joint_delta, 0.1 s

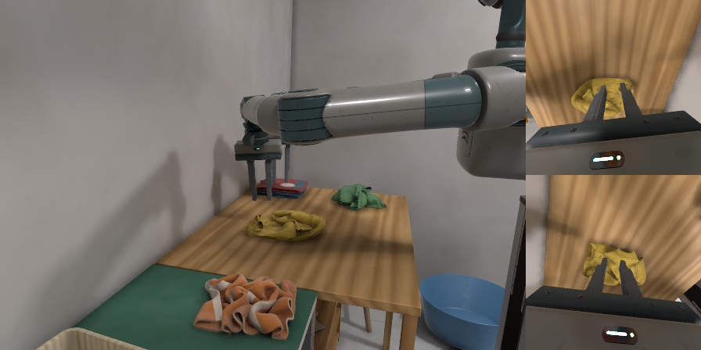R joints 81 32 -84 87 -91 86 -51, 659 -150 912, -6 14 -99, -97 -26 2, 29. L joints 83 23 -88 84 -90 83 -20, 660 63 912, -5 -14 -99, 98 17 -7, 33. Torso joints 713. Base. Camera 334 1135 1254, 28 -93 -24, -96 -29 1

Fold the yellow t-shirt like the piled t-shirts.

R493508500494492489507500 L494470489474486498488505 B500500500
